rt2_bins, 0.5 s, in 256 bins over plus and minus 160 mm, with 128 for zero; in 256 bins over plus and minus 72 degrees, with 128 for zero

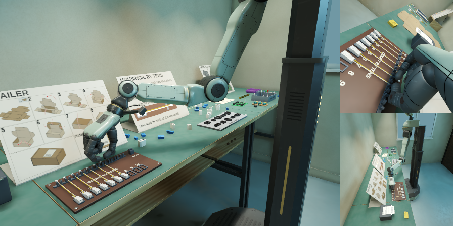R 392 531 806, 1 10 -100, 7 99 10, 1, tips 22 42 129, 24 71 131, 8 52 89, -13 49 79. Base. Camera -208 944 1157, 57 -78 -26, -81 -59 -2

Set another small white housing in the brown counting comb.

0 127 66 147 126 130 118 253 128 128 128 128 128 128 128 128 128 128 128 128 128 128 128
